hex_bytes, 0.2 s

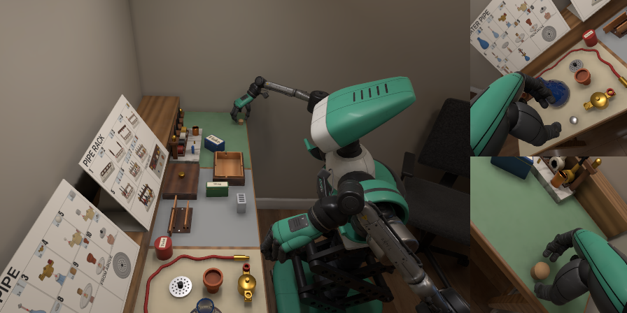R 73 833 1488, -2 100 0, -93 -2 -36, 43, tips 15 18 124, 23 76 125, 7 76 125, -10 41 66, -21 39 60. L 140 604 451, 0 100 0, 100 0 5, 31, tips 15 -24 124, 23 -70 125, 6 -70 125, -10 -41 66, -21 -39 59. Base. Camera 867, 3 59 81, 100 -5 0

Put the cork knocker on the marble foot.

8008038888008008008CB800800800800800800800800800800800800800800800800800800800800800AE2800800800800800800800800800800800800800800800800800800
